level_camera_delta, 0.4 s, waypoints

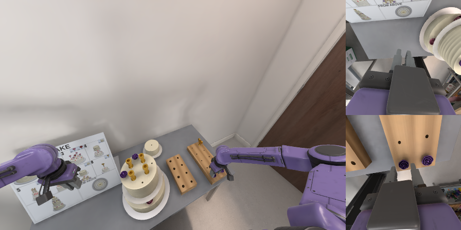R 264 741 331, 0 100 0, 89 0 45, 39. L -406 530 187, 0 100 0, 98 0 21, 14. Base. Camera 828, 0 63 77, 100 0 0

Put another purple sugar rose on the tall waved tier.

R500528500500500500500 L500500500 B500500500
